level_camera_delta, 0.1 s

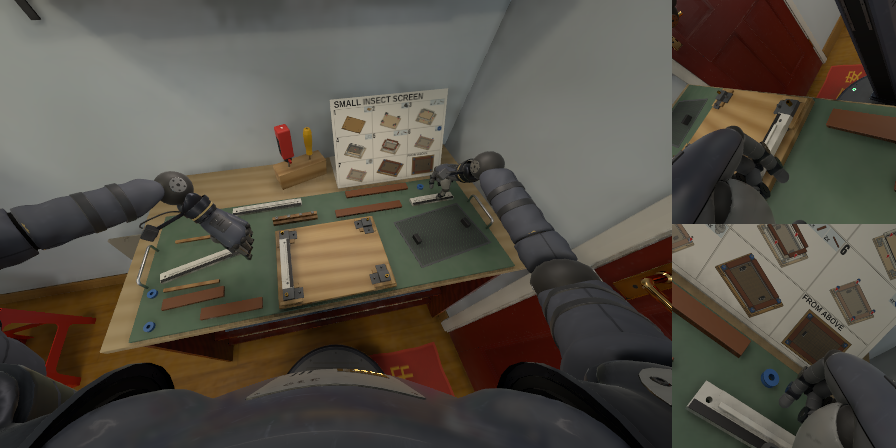R 349 580 550, 0 100 0, -20 0 98, 21, tips 15 22 124, 15 73 126, 6 43 74, -10 40 66, -21 39 59. L -263 551 289, 1 100 1, -91 0 41, 24, tips 15 -20 124, 15 -74 126, 6 -43 74, -10 -40 66, -21 -39 59. Base. Head 0 55. Camera 1456, 0 82 57, 100 0 0

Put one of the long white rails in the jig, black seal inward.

R500501500500501500501t500500500i500500500m500500500r500500500l501499499 L466501501500519501501t500500500i500500500m500500500r500500499l500500499 B500500500
